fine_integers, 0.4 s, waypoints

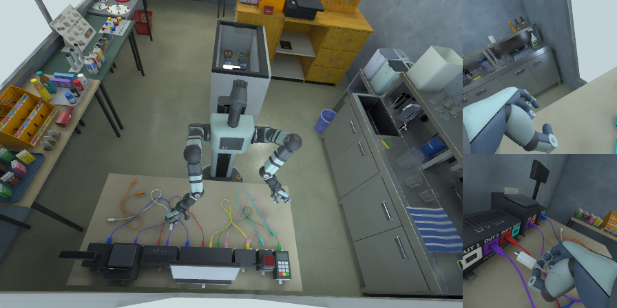R 559 -338 78, 47 -2 -88, -4 -100 0, 0, tips 15 32 90, 16 45 91, 5 38 53, -8 36 47. L 456 314 133, 42 0 -91, 0 -100 0, 22, tips 14 -16 90, 14 -63 91, 6 -36 62, -8 -34 56. Base. Camera 897 -157 1336, -55 12 -83, 4 99 12
55865,-33762,7751,30380,-617,7549,0,1512,3186,8957,1585,4478,9098,540,3760,5260,-828,3614,4661,45606,31402,13331,30646,21,6817,2178,1357,-1558,9027,1354,-6346,9140,561,-3646,6211,-819,-3389,5582,0,0,0

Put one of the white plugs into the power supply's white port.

59471,-31417,3751,30523,-1184,6644,0,1600,3978,8524,1782,3695,8667,538,3711,5327,-826,3617,4653,45566,31260,13399,30627,34,6789,2247,1366,-1552,9020,1358,-6352,9136,562,-3647,6222,-817,-3389,5592,-2,-29,0
